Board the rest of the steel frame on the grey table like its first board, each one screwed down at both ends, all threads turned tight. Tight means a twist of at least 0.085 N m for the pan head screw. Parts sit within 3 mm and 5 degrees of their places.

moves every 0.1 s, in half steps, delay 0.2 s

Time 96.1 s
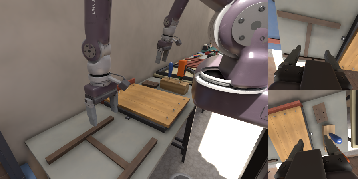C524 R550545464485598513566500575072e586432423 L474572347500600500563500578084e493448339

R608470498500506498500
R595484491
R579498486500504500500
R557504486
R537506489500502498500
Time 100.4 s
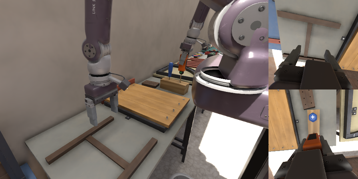C524 R581548464482598511552500586046e601433422 L474572347500600500563500578084e494448339

R490458469500462500500
R483476451502462500500
R478490436500462500500
R477496428500462500500
R477498428500462502500e496488476 Le502500500
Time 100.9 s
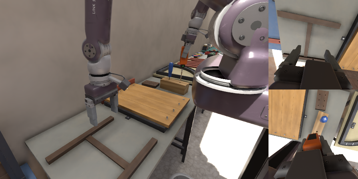C524 R577539455480598505519499598046e602428412 L474572347500600500563500578084e494448339

R479498428500462502500
R479500430498462500500
R479498430498462500500
R479498430500462502500
R479498428500462502500
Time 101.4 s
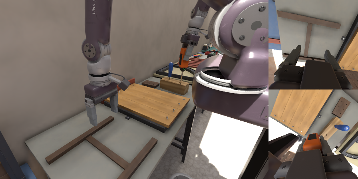C524 R571539436480598498485499599046e601425404 L474572347500600500563500578084e494448339

R479498428498462500500
R479498430498462500500
R479498430498462502500
R479498430500462502500
R479500428500462500500
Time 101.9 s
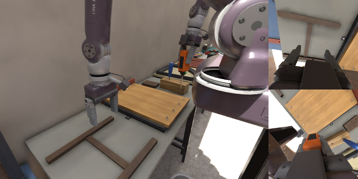C524 R564540418482598491452499588046e602425398 L474572347500600500563500578084e494448339

R479502428500464500500
R479504432498466502500
R484510447498470502500
R490516465498478502500
R495520482498488500500
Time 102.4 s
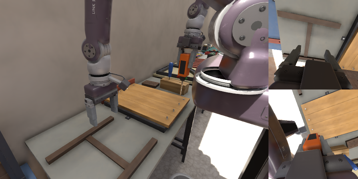C524 R559542401486598486427499568046e599426395 L474572347500600500563500578084e494448339

R501520492e473512510
R502514498e481506507
Re492502503
hold
hold
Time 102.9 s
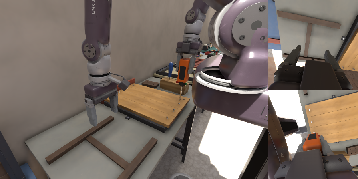C524 R558546399487598485423499564046e594428397 L474572347500600500563500578084e494448339

R504508502
R504518502
R502518502e483514509
R502514500e483508507
R502510500e488506505
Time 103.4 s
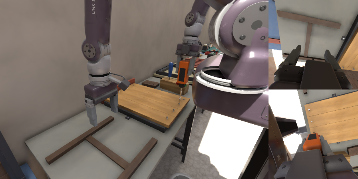C524 R558550399487598485423500564046e592430398 L474572347500600500563500578084e494448339

R504508500e494506502
Re496508502
R502510500
R502510500
hold
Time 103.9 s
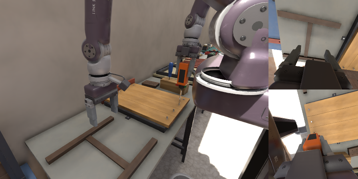C524 R558550399486598485423499564046e590430398 L474572347500600500563500578084e494448339

Re492508501
R502512498
Re490510503
hold
R502512500
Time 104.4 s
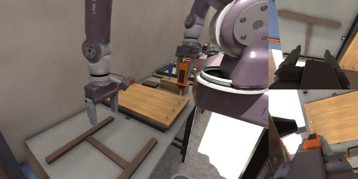C524 R558551399486598485423499564046e590430399 L474572347500600500563500578084e493448339

hold
hold
hold
R502510500
R502510500
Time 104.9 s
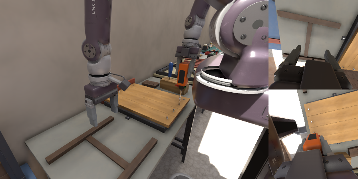C524 R558551399486598485424499564046e589430399 L474572347500600500563500578084e493448339

R502510500
R502510500
hold
R502510500
R502510500
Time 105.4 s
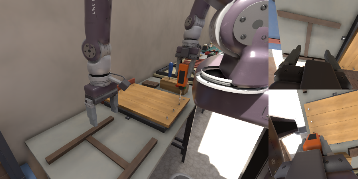C524 R558552399486598485423499564046e589431399 L474572347500600500563500578084e493448339

R502510500
hold
R502510500
hold
hold
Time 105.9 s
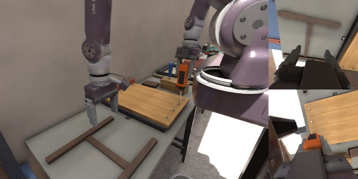C524 R558552399486598485423500564046e589431399 L474572347500600500563500578084e493448339

hold
hold
hold
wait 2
R502502500502502502500
R502494500502500500500
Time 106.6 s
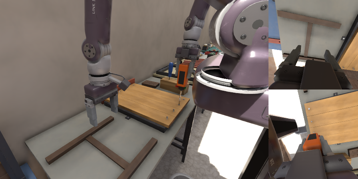C524 R558552399487598484422500563046e589431399 L474572347500600500563500578084e493448339

R502486500500498500500
R502478498500496500500
R500466494502498502500
R495464488
R476476466500504500500
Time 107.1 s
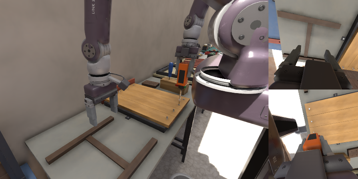C524 R558550399487598485421499562046e591428398 L474572347500600500563500578084e494448339

R460492445
R456498441500504500500
R462498449
R475498462
R486498475498502502500
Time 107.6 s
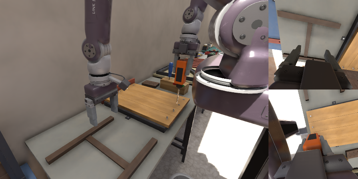C524 R550546388487598486423498564046e585426393 L474572347500600500563500578084e494448339

R495498490
R500498498
hold
hold
hold
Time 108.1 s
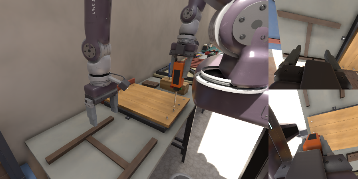C524 R546546384486598485424499565046e584427392 L474572347500600500563500578084e493448339

hold
hold
R502498500
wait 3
R506508500
R506518500
R506520500
R506516500
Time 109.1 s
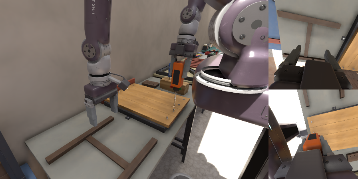C524 R547548384486598485424499565046e583429392 L474572347500600500563500578084e493448339

R504510500
R504510500
R502512500
hold
hold
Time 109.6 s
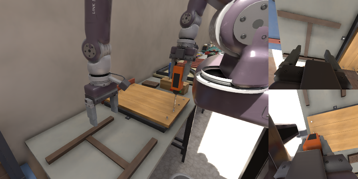C524 R547550384485598485424498565046e582430392 L474572347500600500563500578084e493448339

R504512500
R504512500
hold
R502514500
hold
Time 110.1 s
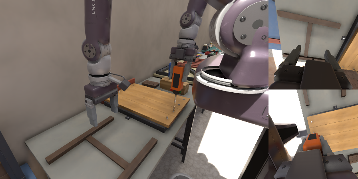C524 R547550384485598485424498565046e582430392 L474572347500600500563500578084e493448339

hold
hold
R502512500
R502512500
R504512500
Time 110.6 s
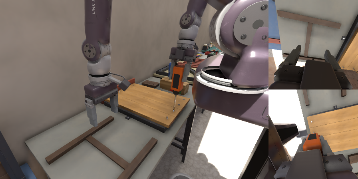C524 R547551384486598485424499565046e582431392 L474572347500600500563500578084e493448339

R504512500
R502512500
R502512500
R502512500
hold
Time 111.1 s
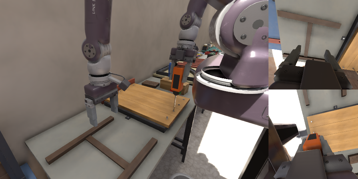C524 R547551384485598485424498565046e582431392 L474572347500600500563500578084e493448339

R502512500
hold
R504512500
hold
hold
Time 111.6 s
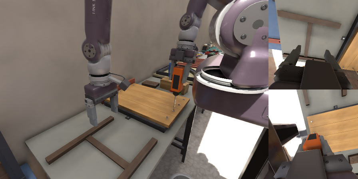C524 R547552384486598485424499565046e582432392 L474572347500600500563500578084e493448339

R502510500
hold
hold
hold
hold
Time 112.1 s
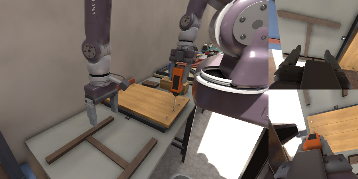C524 R547552384486598485423499564046e581432392 L474572347500600500563500578084e493448339

hold
hold
R502502500500502498500
R504494500500500498500
R504488500500498500500
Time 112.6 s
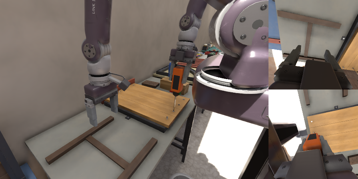C524 R547552384486598485422499563046e581432392 L474572347500600500563500578084e493448339

R504478500500496500500
R502464498
R495464490500500500500
R474476466500504500500
R458490445500504498500
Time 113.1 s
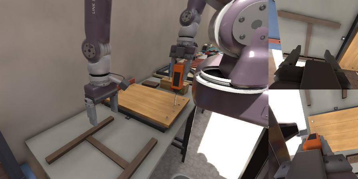C524 R546546383486598485421499562046e583427391 L474572347500600500563500578084e494448339

R454498441
R462500449498502500500
R475498462
R486496477
R495498490
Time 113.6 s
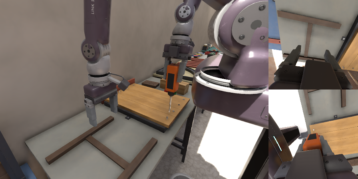C524 R536546370488598485423500564046e576428385 L474572347500600500563500578084e494448339

hold
hold
R504496500500502500500
R504496500
hold
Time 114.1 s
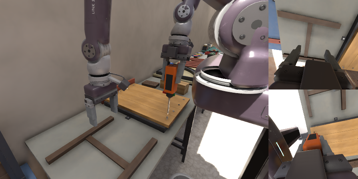C524 R535546369487598485423500564046e575429384 L474572347500600500563500578084e493448339

R502500500
R502508502
R500518502
R502520502
R502516502
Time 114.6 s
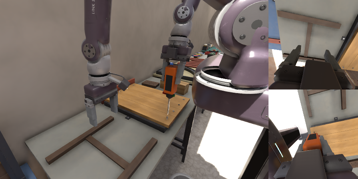C524 R535548369487598485424500564046e573430384 L474572347500600500563500578084e493448339

R504510500
R504510500
hold
R502512500
hold
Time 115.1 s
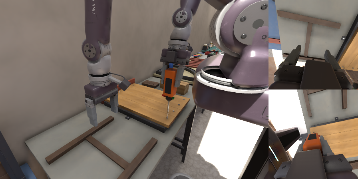C524 R535550369487598484424500564046e572431384 L474572347500600500563500578084e493448339

hold
R502512500
hold
R504512500
hold
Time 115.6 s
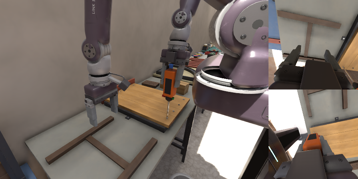C524 R534550369487598484424500565046e571432384 L474572347500600500563500578084e493448339

hold
R502512500
R504514500
hold
hold
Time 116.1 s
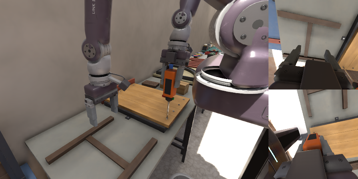C524 R534551369487598484424500565046e571432384 L474572347500600500563500578084e493448339

R502514500
hold
hold
hold
R504512500
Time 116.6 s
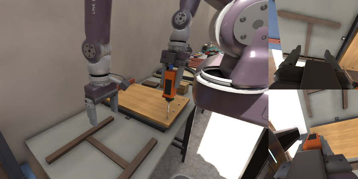C524 R535551369487598484424500564046e571432384 L474572347500600500563500578084e493448339

R504512500
R502512500
R502512500
hold
R504512500
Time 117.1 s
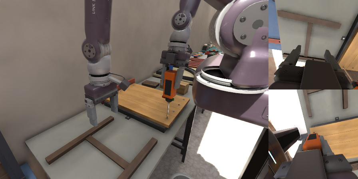C524 R534552369487598484424500565046e571433384 L474572347500600500563500578084e493448339

hold
hold
hold
hold
hold
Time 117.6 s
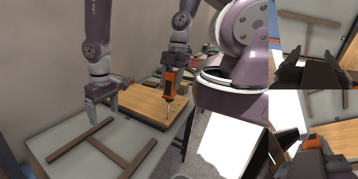C524 R535552369487598484423500564046e571433384 L474572347500600500563500578084e493448339

hold
R502502500502500500500
R504496500502498500500
R504488500502496500500
R504480502
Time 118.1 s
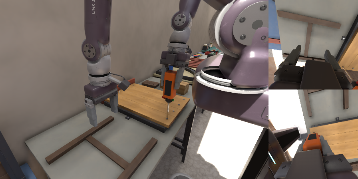C524 R534552369488598484422500563046e571433384 L474572347500600500563500578084e494448339

R502468504500504500500
R496466506500512500500
R472474524500524500500
R447484542500532502500
R430492557500536502500
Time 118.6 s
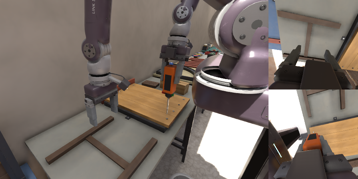C524 R532546371487598486427500569046e573429385 L474572347500600500563500578084e494448339

R425498561500536500500
R425500563502536502500
R425500563502538502500
R425498563502538502500
R423498563502536502500
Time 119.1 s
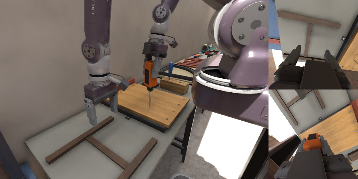C524 R512545387483598491454500589046e564434392 L474572347500600500563500578084e494448339

R423498563502536502500
R425498563500538502500
R425500563500538502500
R425498563502536502500
R425498563502536502500
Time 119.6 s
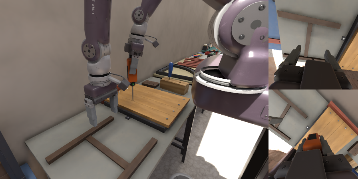C524 R492546404481598497486500599046e554442399 L474572347500600500563500578084e494448339

R423498563502538502500
R427498561502536502500
R430498559502534502500
R440498550500530502500
R453498539500524504500
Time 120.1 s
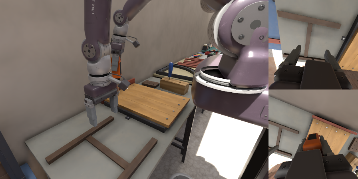C524 R472546420481598504518499598046e543456405 L474572347500600500563500578084e494447339

R468496528502516504500
R481496519502510502500
R491496507500506502500
R500496502
hold
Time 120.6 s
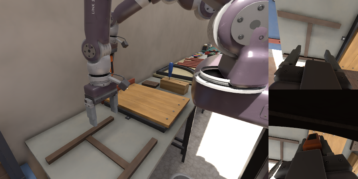C524 R464546427481598507532499595046e538465408 L474572347500600500563500578084e494447339

hold
R502506498
R502514498
R504518498
R504512498
R504510500
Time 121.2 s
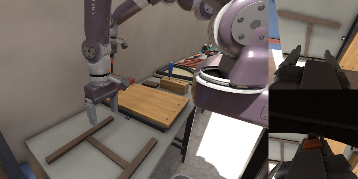C524 R464549427481598507532500595046e538466408 L474572347500600500563500578084e494447339

R504512500500500500500
R502514500
R502514500
hold
R504514500
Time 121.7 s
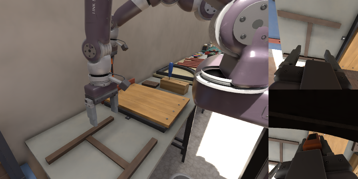C524 R464549427481598507532499595046e537467408 L474572347500600500563500578084e493448339

R504516500
hold
hold
R504516500
hold
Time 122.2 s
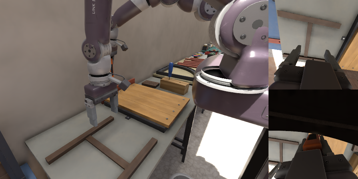C524 R464550427481598507532499595046e537468408 L474572347500600500563500578084e493448339

R504516500
hold
R504516500
R504514500
hold
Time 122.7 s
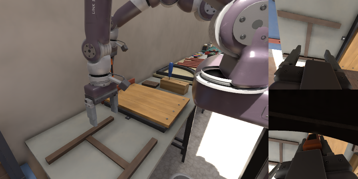C524 R464550427481598507532499595046e537468408 L474572347500600500563500578084e493448339

R504516500
hold
hold
R504516500
hold
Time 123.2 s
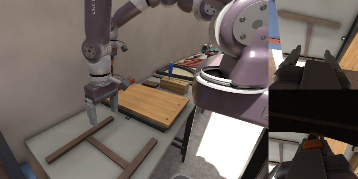C524 R464551427481598507532499595046e537468408 L474572347500600500563500578084e493448339

R504516500
hold
R504516500
hold
hold
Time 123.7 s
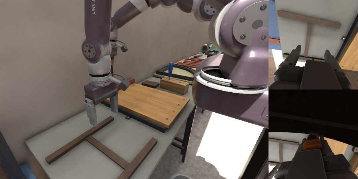C524 R464551427481598507532499595046e537468408 L474572347500600500563500578084e493448339

hold
hold
hold
hold
hold
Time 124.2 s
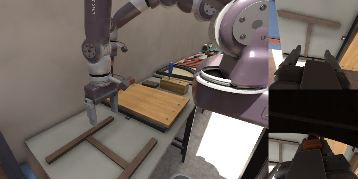C524 R464552427481598507532499595046e537468408 L474572347500600500563500578084e493448339

hold
hold
hold
hold
hold
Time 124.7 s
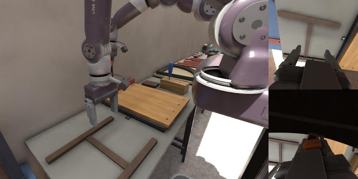C524 R464552427481598507532499595046e537468408 L474572347500600500563500578084e493448339

hold
hold
hold
hold
hold
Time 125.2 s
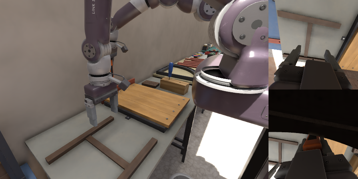C524 R464552427481598507530499595046e537468408 L474572347500600500563500578084e493448339

R506502500500502500500
R504494500500500500500
R504486500500498500500
R504476500500496500500
R508462503500498500500
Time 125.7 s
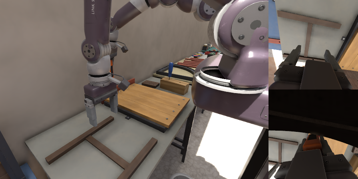C524 R464552427481598507529499596046e537468408 L474572347500600500563500578084e494448339

R515458509
R530472532500504500500
R544490555
R548500560500504500500
R543500549500504500500
